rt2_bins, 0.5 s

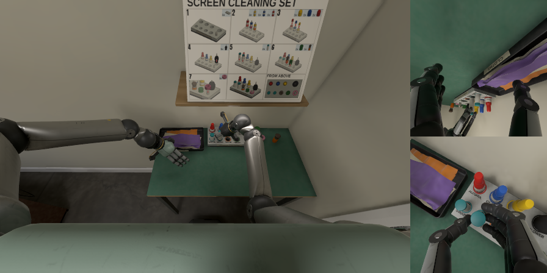R 639 -92 100, 40 29 -87, 58 -81 0, 20, tips 0 -20 145, 23 14 146, 0 18 147, -23 14 146. L 517 150 94, 23 -39 -89, 85 52 -1, 126, tips 0 75 145, 23 -74 147, 0 -74 147, -23 -74 147. Base. Head 0 54. Camera 128 1 783, 58 0 -81, 0 -100 0

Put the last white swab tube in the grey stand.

0 129 129 127 128 128 129 243 128 128 128 128 129 128 128 128 128 128 129 129 128 128 128 128 128 128 0 128 128 128 128 128 128 128 128 128 128 128 128 128 128 128 128 128
